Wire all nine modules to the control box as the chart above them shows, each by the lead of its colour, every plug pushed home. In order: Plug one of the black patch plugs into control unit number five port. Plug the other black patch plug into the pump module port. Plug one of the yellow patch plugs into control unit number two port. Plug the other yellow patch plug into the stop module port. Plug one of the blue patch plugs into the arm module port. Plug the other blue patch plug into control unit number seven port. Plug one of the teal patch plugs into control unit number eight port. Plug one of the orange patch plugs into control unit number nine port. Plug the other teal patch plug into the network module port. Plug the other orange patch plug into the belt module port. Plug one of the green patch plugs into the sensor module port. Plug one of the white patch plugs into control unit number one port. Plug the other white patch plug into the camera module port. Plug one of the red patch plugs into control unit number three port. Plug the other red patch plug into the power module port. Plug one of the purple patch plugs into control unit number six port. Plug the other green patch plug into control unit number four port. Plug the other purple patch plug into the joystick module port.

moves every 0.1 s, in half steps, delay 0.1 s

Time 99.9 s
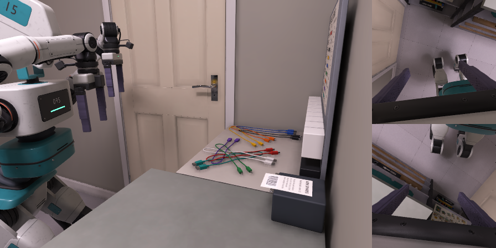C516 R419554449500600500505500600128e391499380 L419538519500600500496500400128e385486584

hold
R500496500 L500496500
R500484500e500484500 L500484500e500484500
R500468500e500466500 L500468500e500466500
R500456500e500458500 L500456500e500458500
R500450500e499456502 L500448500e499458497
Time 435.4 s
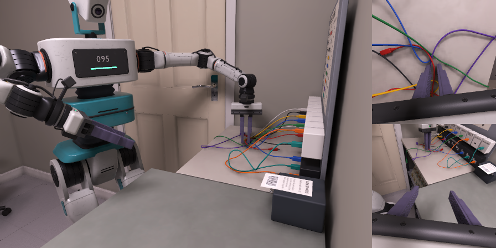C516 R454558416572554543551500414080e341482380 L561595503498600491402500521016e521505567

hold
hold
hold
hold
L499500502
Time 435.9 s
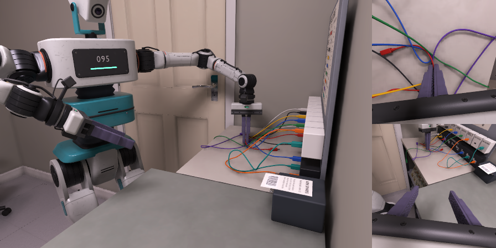C516 R454558416572554543551500414080e341482380 L561595503498600491402500521003e521505567

hold
hold
hold
L496498500500492500500
L488496502499484502500
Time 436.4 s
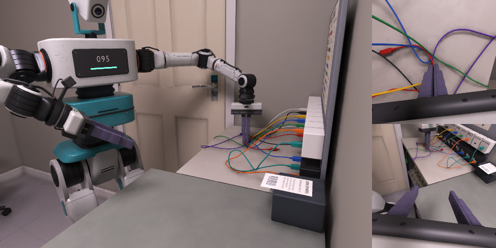C516 R454558416572554543551500414080e341482380 L561595503498600491402500521003e521505567

L487496501497482501500
L488494502498482499500
L486494503498482499500
L486494503497482501500
L487496501497480501500
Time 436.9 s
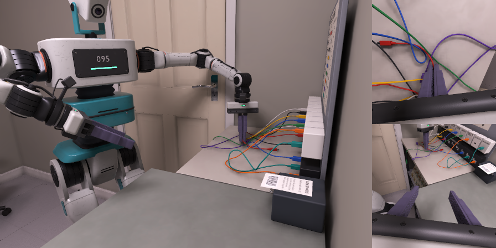C516 R454558416572554543551500414080e341482380 L558594504500599489400501503003e519504571

L486496503497480501500
L485496505497482501500
L484496502498482499500
L484496502498482499500
L484496502497482501500
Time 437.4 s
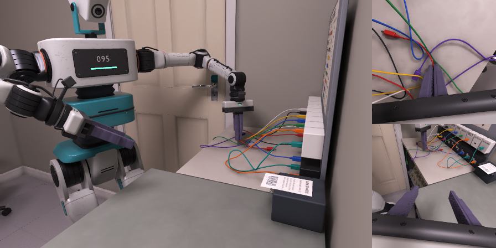C516 R454558416572554543551500414080e341482380 L553593504503599487401500483003e516504576

L484496502497482501500
L486496503498482499500
L486496503498482499500
L486498503498484499500
L484498502498484499500
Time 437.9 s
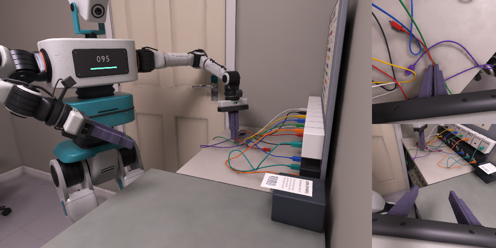C516 R454558416572554543551500414080e341482380 L549592505505599486406500466003e514505580

L484498502498482499500
L484498502498482499500
L482498501498484499500
L481500503498484499500
L481500503498482499500
